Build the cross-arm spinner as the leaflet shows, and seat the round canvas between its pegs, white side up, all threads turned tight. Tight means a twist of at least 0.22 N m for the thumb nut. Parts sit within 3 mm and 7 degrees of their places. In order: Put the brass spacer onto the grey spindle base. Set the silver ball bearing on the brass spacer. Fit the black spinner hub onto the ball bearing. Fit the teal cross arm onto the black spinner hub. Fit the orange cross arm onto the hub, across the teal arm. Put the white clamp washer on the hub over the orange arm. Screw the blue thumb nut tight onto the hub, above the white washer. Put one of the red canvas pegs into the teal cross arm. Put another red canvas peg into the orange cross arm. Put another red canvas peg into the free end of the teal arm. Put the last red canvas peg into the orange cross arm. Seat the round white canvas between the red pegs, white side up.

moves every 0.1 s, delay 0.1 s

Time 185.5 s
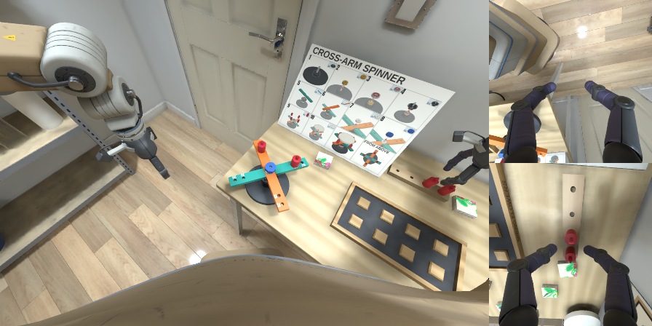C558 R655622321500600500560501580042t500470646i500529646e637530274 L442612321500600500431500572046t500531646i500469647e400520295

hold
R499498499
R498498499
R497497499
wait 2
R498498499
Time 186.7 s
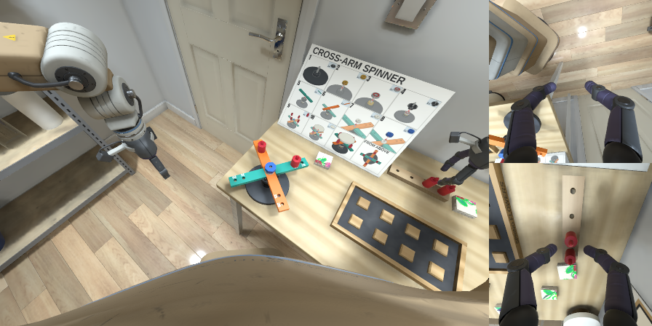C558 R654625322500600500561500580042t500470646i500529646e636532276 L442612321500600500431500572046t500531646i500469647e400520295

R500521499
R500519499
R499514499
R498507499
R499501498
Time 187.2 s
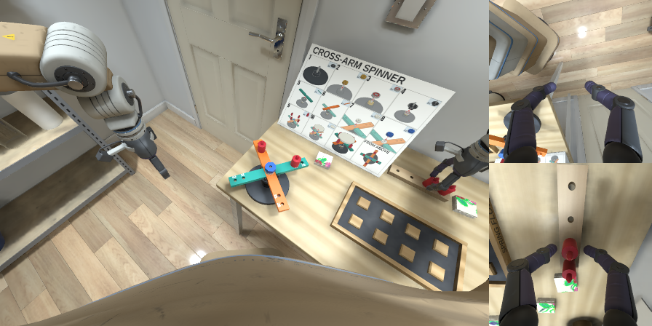C558 R654634322501600499561500579042t500470646i500529646e635537278 L442612321500600500431500572046t500531646i500469647e400520295

hold
hold
R499498499t500505500i500496500
hold
Ri500496500
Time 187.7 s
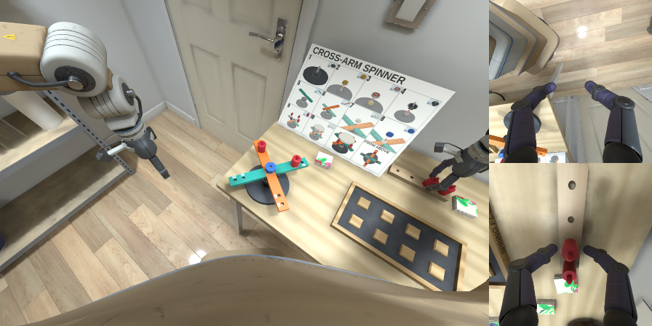C558 R655634322501600500561500579037t500473646i500527646e635537278 L442612321500600500431500572046t500531646i500469647e400520295

Rt500505500i500496500
Ri500496500
Rt500504500i500496500
Rt500504500i500496500
Rt500504500i500496500
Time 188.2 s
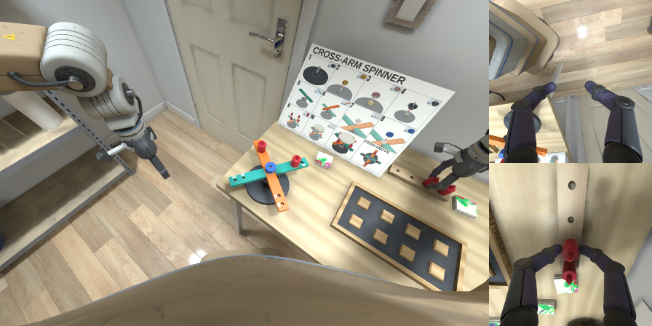C558 R655634322501600500561500579026t500479646i500521646e635537278 L442612321500600500431500572046t500531646i500469647e400520295

Rt500504500i500496500
Rt500501500i500499500
Rt500507498i500490497
Rt500513495i500481493
R499496499t500516493i500477490
R499489499
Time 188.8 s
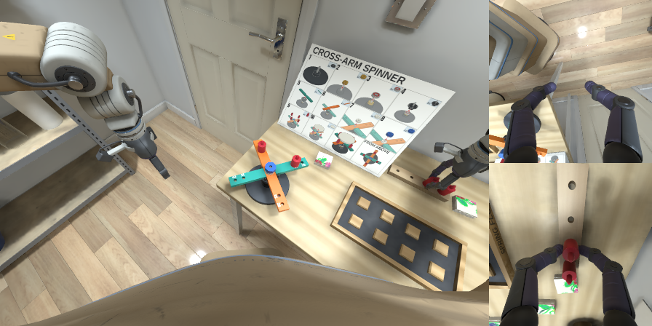C558 R655634322501600500561500579020t500482646i500519646e635537278 L442612321500600500431500572046t500531646i500469647e400520295

R497479498t500517493i500476490
R491469496500498500500t500516494
R481464494500494500500
R464470490500489500500
R450479486500484500500
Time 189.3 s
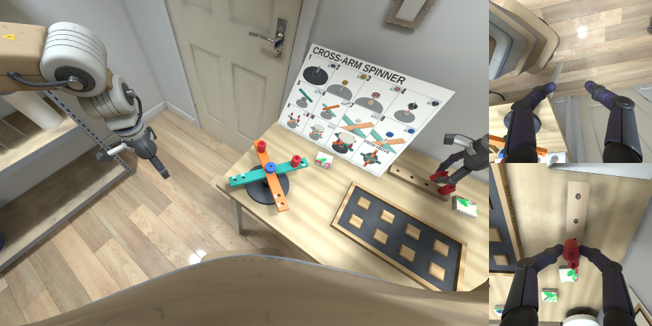C558 R647621320501600501554499584020t500482646i500519646e639532270 L442612321500600500431500572046t500531646i500469647e400520295

R442484484499481500500
R438484484499481501500e502494496
R437484484499480501500e497492505
R435484483499479501500e494491512
R435486484499480501500e492488519
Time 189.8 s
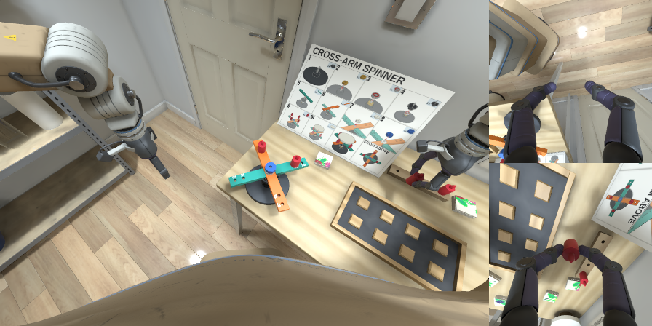C558 R617614312501600501522499597020t500482646i500519646e640529268 L442612321500600499431500572046t500531646i500469647e401520296

R436486485499480501500e486484527
R433487488499479501500e479477536
R434488490499479501500e469474542
R433489492499479501500
R433491494499479501500
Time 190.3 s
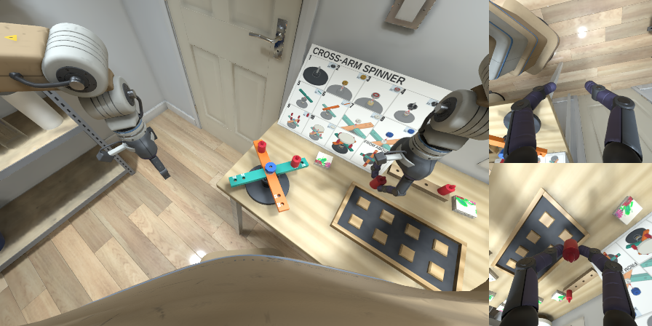C558 R585608307501600501486499599020t500482646i500519646e628518285 L442612321500600500431500572046t500531646i500469647e401520296

R433492497499479501500
R432493500499479501500
R433495503499479501500e438489535
R433496505500479501500
R433497508500479500500
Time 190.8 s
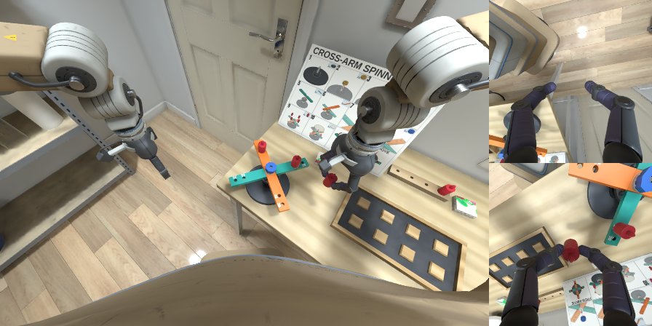C558 R552605309501600501451500587020t500482646i500519646e598512305 L442612321500600500431500572046t500531646i500469647e401520295

R434498510500479501500
R435498511500479501500
R436498512500479501500
R439499512500480501500e440500499
R444500511501482501500
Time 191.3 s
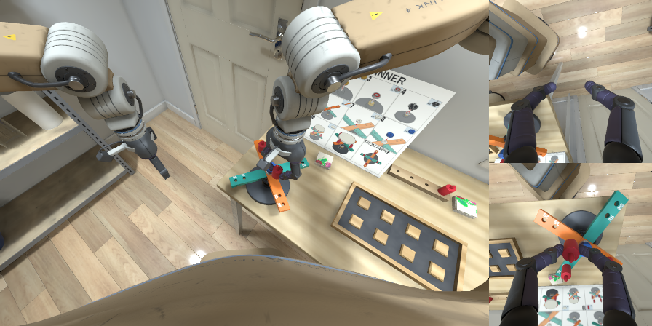C558 R518605315501600500423501564020t500482646i500519646e566512310 L442612321500600500431500572046t500531646i500469647e401520295

R452501510501485501500
R464505507501488501500
R481510504501493501500
R493512502
R500508500
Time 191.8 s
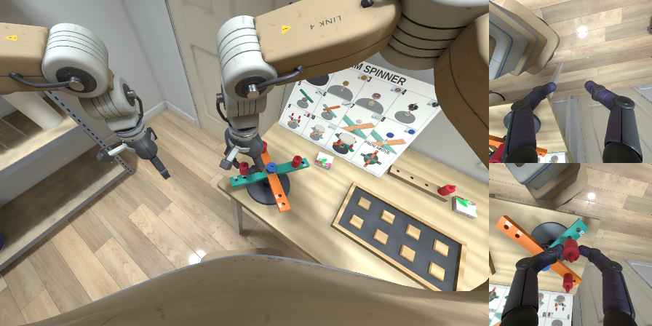C558 R502609318500600500413500549020t500482646i500519646e550516307 L443612321500600500431500572046t500531646i500469647e402520295

hold
hold
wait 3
R502499499
R503499499
R503499499
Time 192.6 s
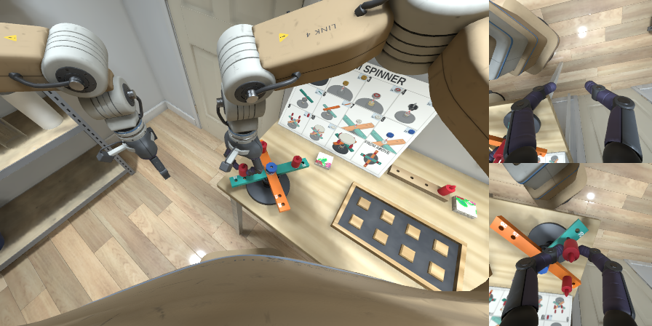C558 R502610318500600501413500549020t500482646i500519646e550516307 L442612321500600500431500572046t500531646i500469647e401520295

hold
hold
R502502496501499499500
R503505495502499498500
R503508495
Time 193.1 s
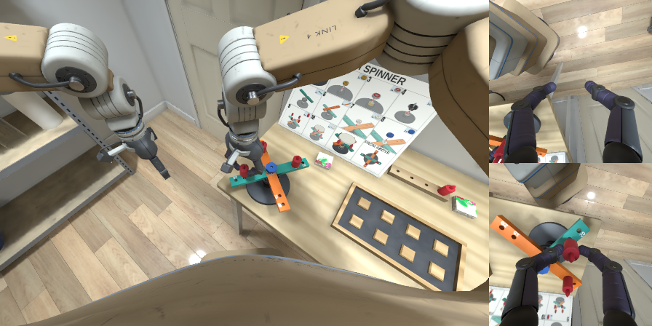C558 R503612317502600503413500548020t500482646i500519646e550517307 L442612321500600500431500572046t500531646i500469647e401520295

R502509497
R501508498
R501505499
R501504500
R501504499
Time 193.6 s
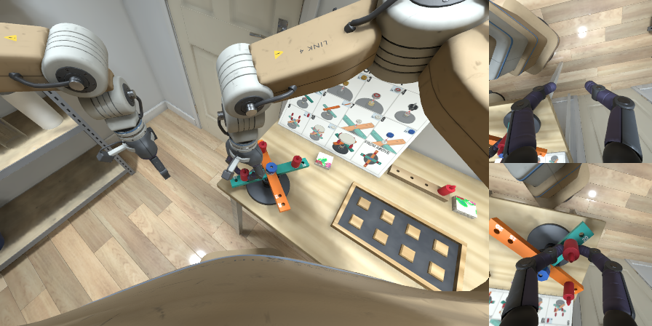C558 R503615317502600503413500548020t500482646i500519646e549520308 L442612321500600500431500572046t500531646i500469647e401520295

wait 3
Rt500508497i500488496
Rt500501500i500499500
Rt500498500i500502500
Rt500496500i500504500
Rt500489500i500509500
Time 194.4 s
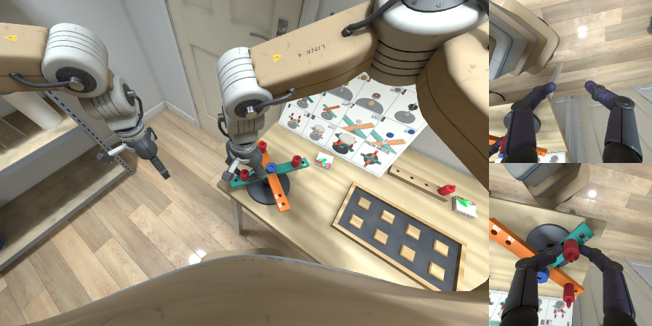C558 R503616317502600503413500549025t500480646i500521646e549520308 L442612321500600500431500572046t500531646i500469647e401520295

Rt500489500i500510500
Rt500493500i500506500
hold
R502494499
R502486499
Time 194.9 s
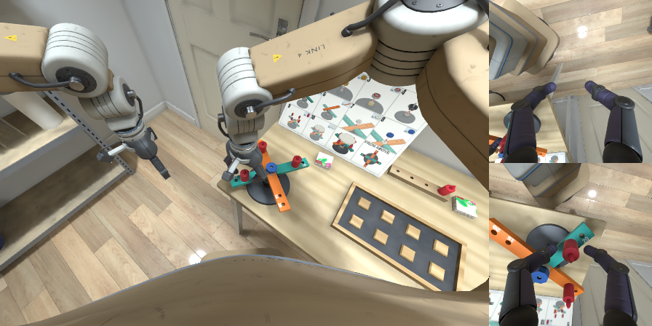C558 R503615317502600503413500548043t500470646i500529646e549520308 L442612321500600500431500572046t500531646i500469647e401520295

R502475499
R503463499
R514463499500504500500
R532473498500511500500
R549487498500517500500e546485504
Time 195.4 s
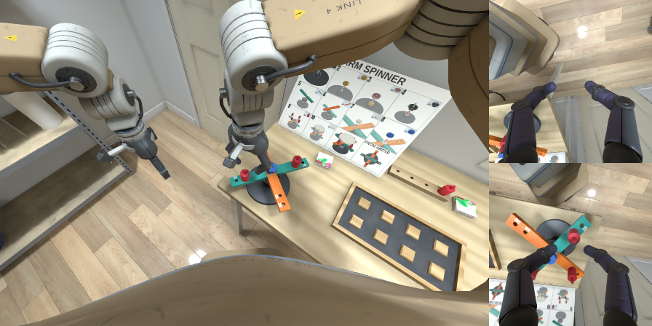C558 R509601317502600503416500554043t500470646i500529646e557511308 L443612321500600500431500572046t500531646i500469647e402520296

R560495499499521501500e555488503
R565498498499522500500e559494501
R566499497499523500500e561501498
R565500497499523500500e560502492
R565500498499522500500
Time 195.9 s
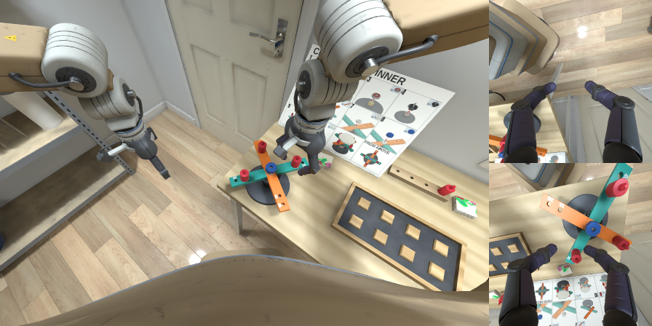C558 R543600317501600502446499584043t500470646i500529646e588507307 L442612321500600500431500572046t500531646i500469647e401520295

R564500499499522500500
R565501498499523499500
R566502498500523499500
R565503498500523499500
R565504498500523500500e545511466
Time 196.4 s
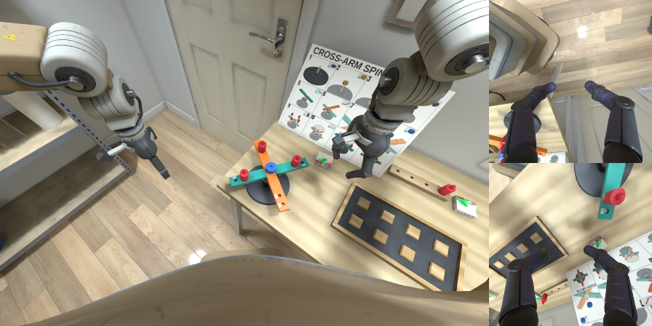C558 R574601316501600500480500598043t500470646i500529646e617512294 L442612321500600500431500572046t500531646i500469647e401520295

R563505498500522500500
R564506498500523499500
R563507498500522499500
R564508499500522499500
R564509499500522499500
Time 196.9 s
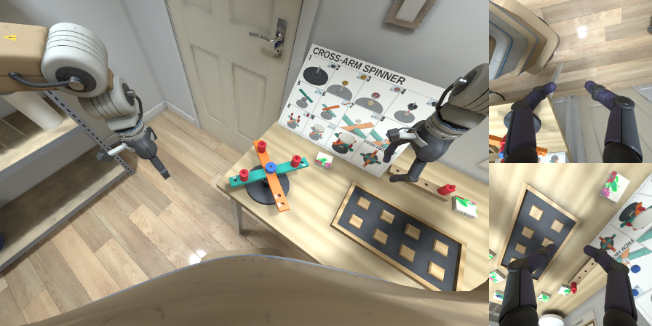C558 R606605316500600499519501598043t500470646i500529646e635521275 L442612321500600500431500572046t500531646i500469647e401520295

R563510499500523499500
R562511499501523499500
R562512499501522499500
R563512499501522499500
R561511499500521499500
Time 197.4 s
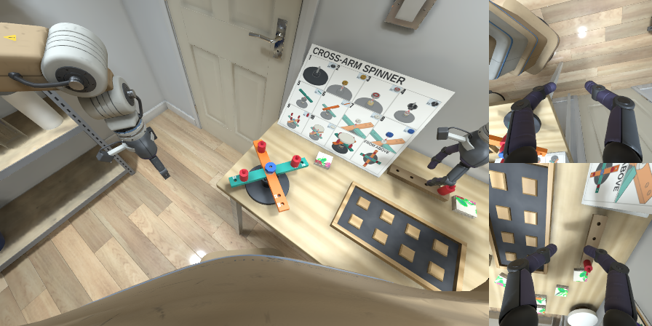C558 R638612315499600499556501583043t500470646i500529646e641528265 L442612321500600500431500572046t500531646i500469647e400520296

R561510499500521498500
R553510500501519498500e494501515
R542511501501515498500
R529512501501510498500
R514514501501505499500
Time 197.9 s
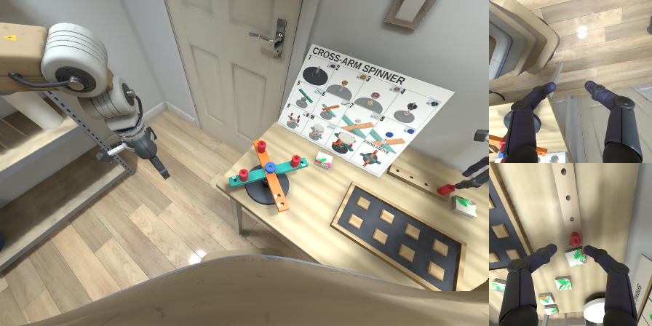C558 R663619315499600499578501563043t500470646i500529646e638530271 L442612321500600500431500572046t500531646i500469647e400520295

R503510501
R499504500
hold
hold
hold
hold
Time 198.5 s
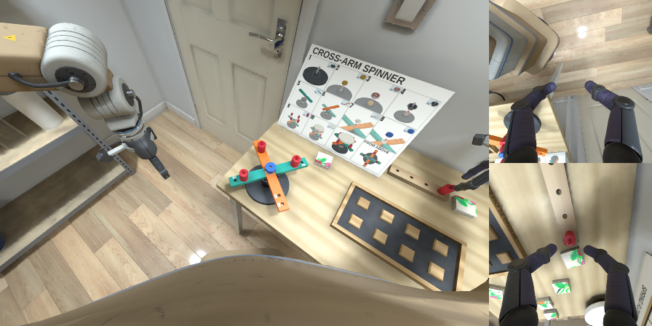C558 R664623315499600500579500562043t500470646i500529646e638532272 L442612321500600500431500572046t500531646i500469647e400520295

R498498499
R496498499
hold
hold
hold
R499505498
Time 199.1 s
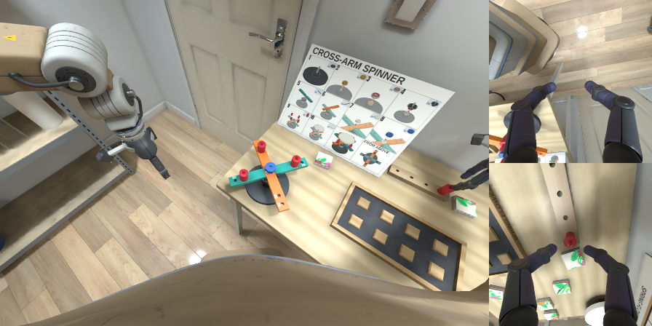C558 R663623315499600500579500562043t500470646i500529646e638532272 L442612321500600500431500572046t500531646i500469647e400520295

R499513497500500499500e499511504
R500519497e498515505
R500520497
R499518499
R498514499
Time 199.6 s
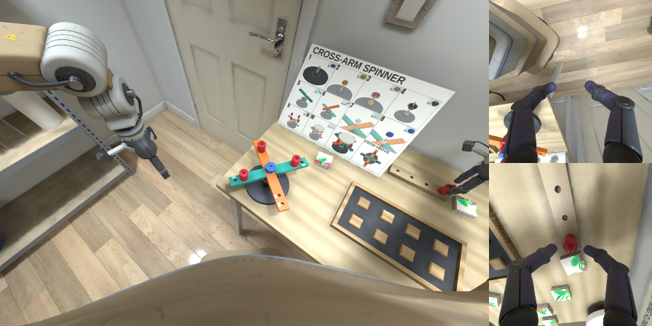C558 R664631315500600500579500562043t500470646i500529646e637537273 L442612321500600500431500572046t500531646i500469647e400520295

R498508498
R499502498
hold
hold
Rt500505500i500495500
hold
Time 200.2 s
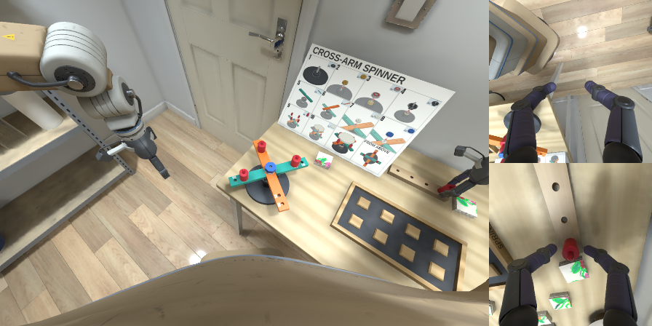C558 R664634315500600500579500562043t500470646i500529646e637538274 L442612321500600500431500572046t500531646i500469647e400520295

Rt500505500
Rt500505500i500495500
Rt500505500i500495500
Rt500505500i500495500
Rt500505500i500495500
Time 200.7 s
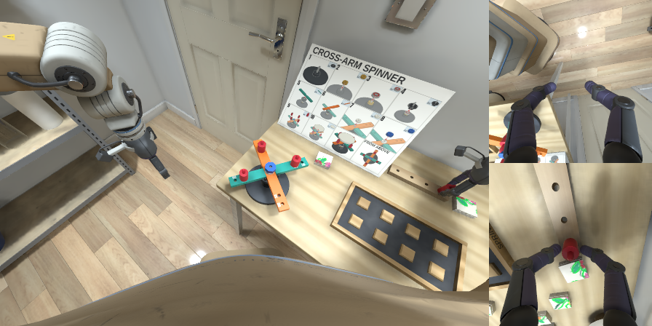C558 R664634315500600500579500562027t500479646i500522646e637538274 L442612321500600500431500572046t500531646i500469647e400520295

Rt500505500i500495500
Rt500503499i500495499
Rt500508497i500486495
R499498499t500514493i500478490
Rt500516493i500476489
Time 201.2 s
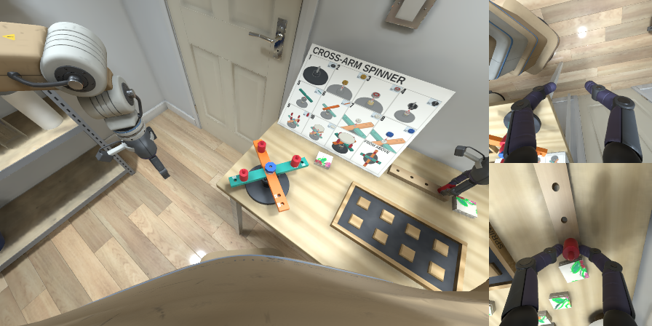C558 R664634315500600500579500562021t500481646i500519647e637538274 L442612321500600500431500572046t500531646i500469647e400520295

R499493499t500517493
R499484498t500516494i500476490
R493474498500498500500
R484466498500494500500
R469469496500486500500
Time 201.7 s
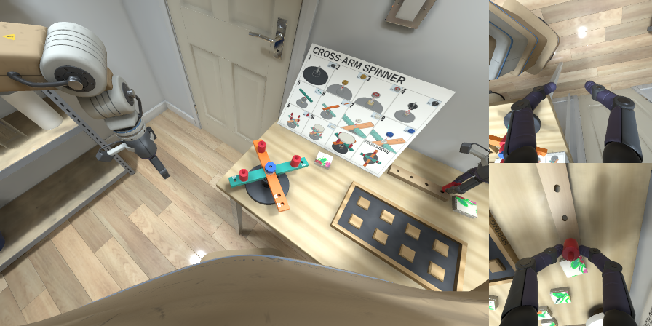C558 R662628315500600500578500563020t500482646i500518646e639534270 L442612321500600500431500572046t500531646i500469647e400520295

R451478495500478500500
R439487494499472500500
R432489494499469500500
R432490494499469501500
R429490493499468501500e494493513
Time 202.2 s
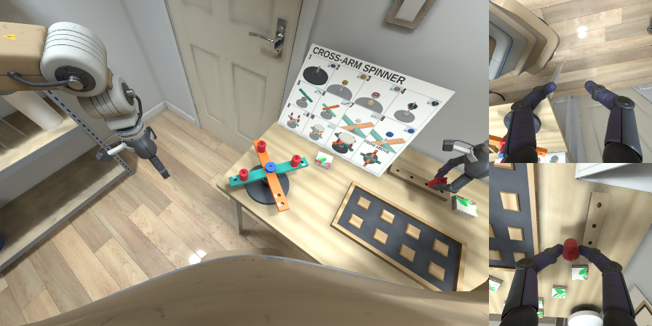C558 R632618313502600501539499592020t500482646i500518646e641532263 L442612321500600499431500572046t500531646i500469647e400520296

R430491493499468501500e491490522
R431490493499468501500e487490529
R429491493499468502500e481486536
R429490493499468502500e476482541
R429490493499468501500e469482546
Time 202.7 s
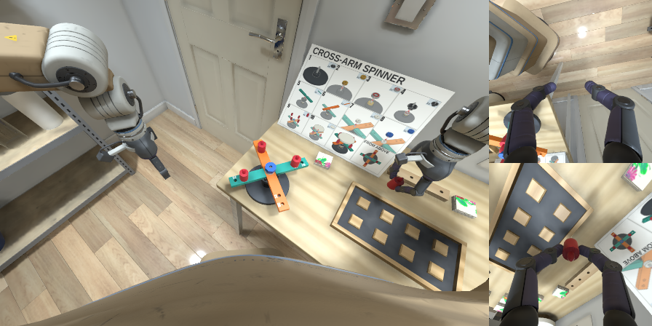C558 R601614310501600501489499599020t500482646i500518646e634526278 L442612321500600500431500572046t500531646i500469647e401520296

R430490493499468501500e460482548
R429491492499467501500e451477548
R431490493499469501500
R431490492499468501500
R430490492499468501500
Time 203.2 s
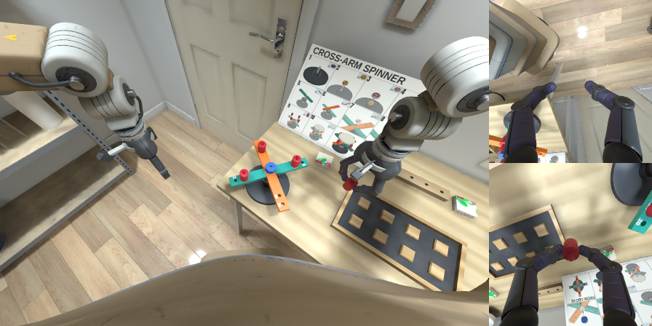C558 R567610308501600501438500578020t500482646i500518646e610516300 L442612321500600500431500572046t500531646i500469647e401520295

R431490493499468501500
R433491494499469501500e435491519
R440493494500472501500
R449496494500476501500
R465503495500484501500
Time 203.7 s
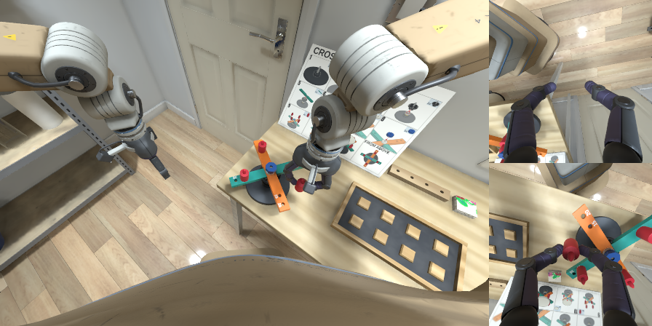C558 R534606305501600500406501535020t500482646i500518646e579512310 L442612321500600500431500572046t500531646i500469647e401520295

R483510498500492501500
R495511499
R500506499500499500500
hold
hold
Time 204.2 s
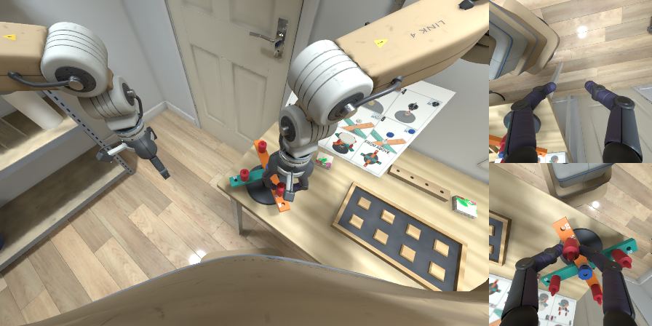C558 R527610304501600500403501524020t500482646i500518646e573515311 L442612321500600500431500572046t500531646i500469647e401520295

hold
hold
R502499499
R503499499
hold
hold
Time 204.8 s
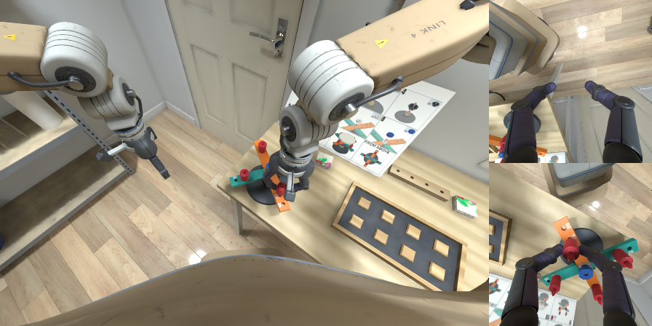C558 R527610304501600500403501524020t500482646i500518646e574515311 L442612321500600500431500572046t500531646i500469647e401520295

hold
R501502498501500501500
R502504498
R502507498
R501508498
R501508498
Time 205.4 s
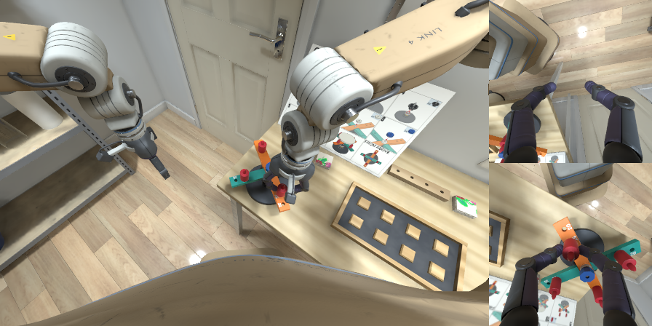C558 R528613304500600501403500524020t500482646i500518646e574517311 L442612321500600500431500572046t500531646i500469647e401520295

R501506499
R500505499
R500504499
hold
hold
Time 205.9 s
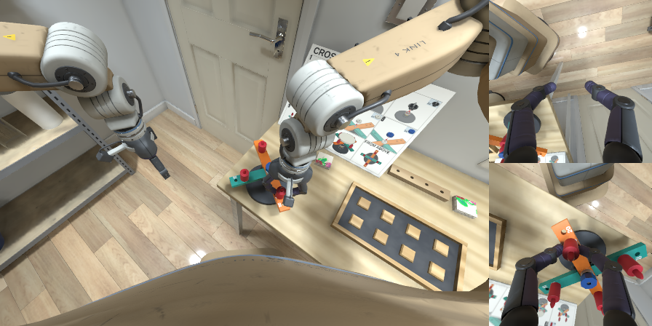C558 R528616304500600501403500524020t500482646i500518646e573520312 L442612321500600500431500572046t500531646i500469647e401520295

hold
Rt500511496i500481493
Rt500489504i500506503
Rt500451501i500545503
Rt500427488i500572491
Rt500433480i500574481
hold
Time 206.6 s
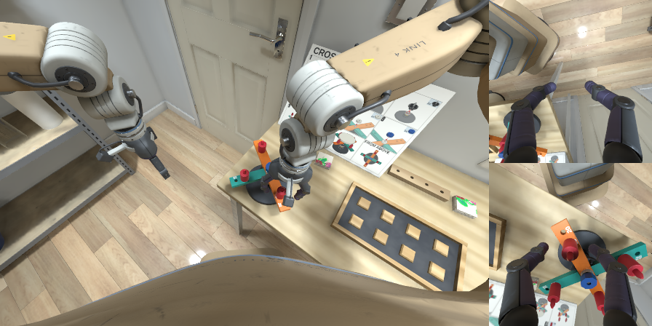C558 R528616304500600501403500524126t500416639i500579644e573520312 L442612321500600500431500572046t500531646i500469647e401520295

Rt500483487i500524484
hold
Rt500494494i500504496
Rt500498497
R501495499t500504504i500495504 L496498499t500501500i500499500
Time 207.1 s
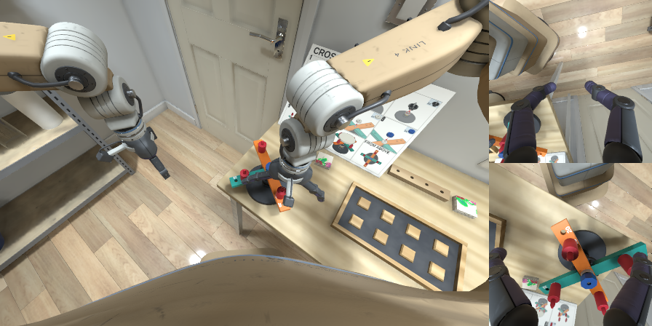C558 R528616304500600501403500524126t500399627i500602629e573520312 L442612321500600500431500572046t500531646i500469647e401520295

R501487499i500494504 L489498498
R501475499t500505505e503480495 L477498497
R502463499t500504503i500496502 L464499496501500500500
R512465501501504499500t500504503i500499501 L458499496
R529477505503509499500t500508505i500492505 L459498496
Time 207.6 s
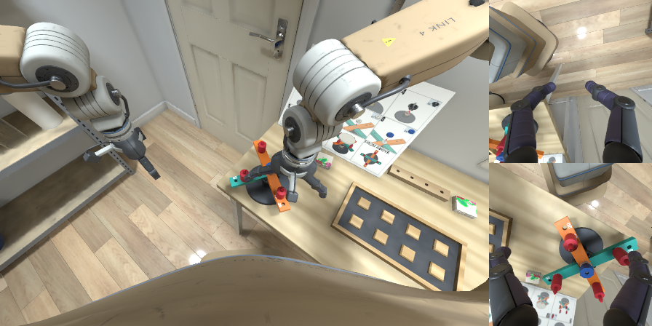C558 R528605304499600501403499524126t500405632i500595633e577510309 L431612320500600500431500572048t500532646i500468647e391520289

R546493509504513498500t500503502i500497502 L468498498
R558503512504516498500t500506504i500490506 L477498498
R563507513504518498500t500496498i500502498e549503487 L486498498
R563509512505518497500e545497483
R561508512505517496500e541500482
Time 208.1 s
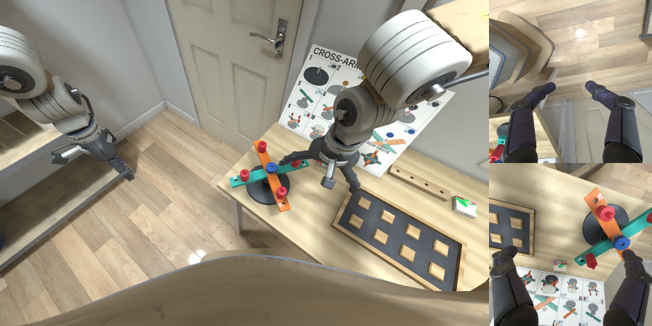C558 R557604311504600508414499551126t500408634i500591636e600509303 L418612319500600500431500572048t500532646i500468647e384521283

R562508512505518496500i500503498e542507480
R561507513504518496500e539510479 L501499499
R562508513504518496500e537512477
R562507513504518495500
R559507512504517495500
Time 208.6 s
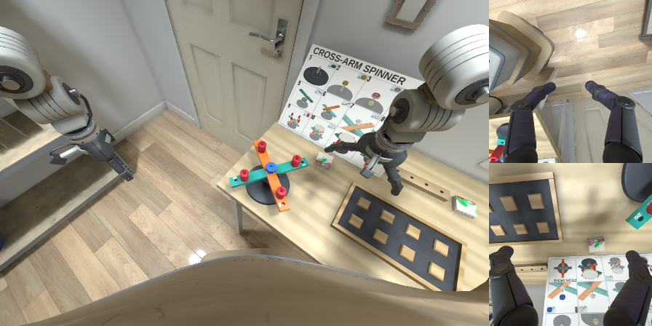C558 R588609318514598512434500575126t500406633i500593634e621514291 L418612319500600500431500572048t500532646i500468647e384521284

R553506512504515495500
R545505510503513496500
R533503507502510497500
R523502505502507497500
R513500503502504498500 L499499499
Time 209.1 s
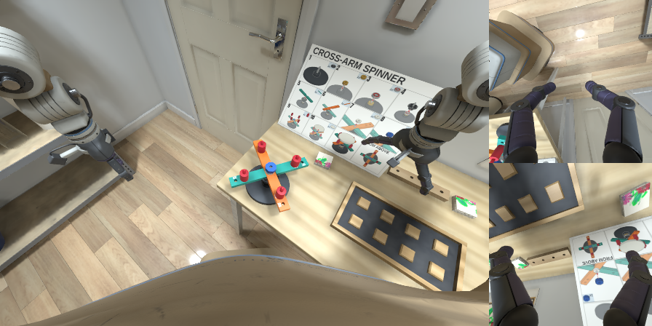C558 R608612322521597512450500587126t500406633i500593634e629519284 L418612320500600500431500572048t500532646i500468647e384521284

R505499501501502499500
hold
hold
hold
hold
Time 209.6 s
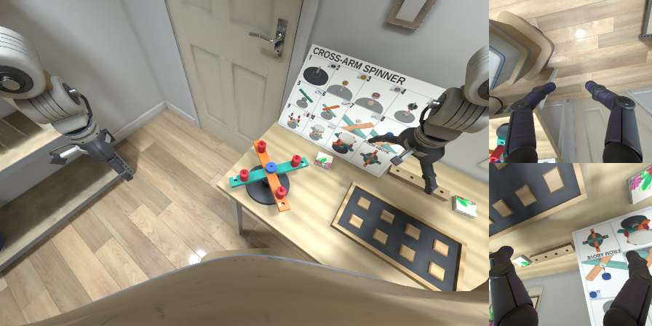C558 R611612323523597513453500588126t500406633i500593634e630519284 L417612320500600500431500572048t500532646i500468647e384521284

hold
R498499498
hold
R499498499
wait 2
B499498499
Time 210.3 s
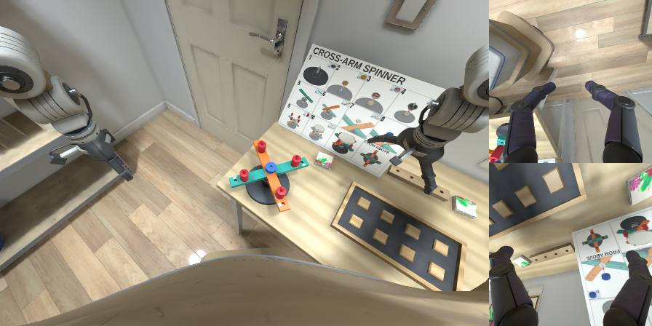C558 R611612323523597513453500588126t500406633i500593634e629519284 L417612320500600500431500572048t500532646i500468647e384521284

B496491494
B491480488
B485469482
B481460477
B477454472
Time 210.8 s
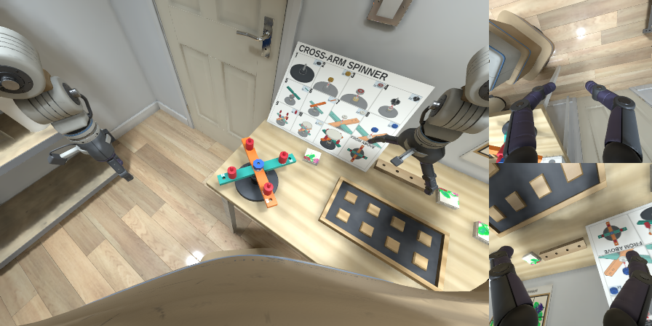C558 R611612323523597513453500588126t500406633i500593634e631519283 L418612319500600500431500572048t500532646i500468647e385520283

B475449469
B474447468
B474446468
B475449469
B477454472
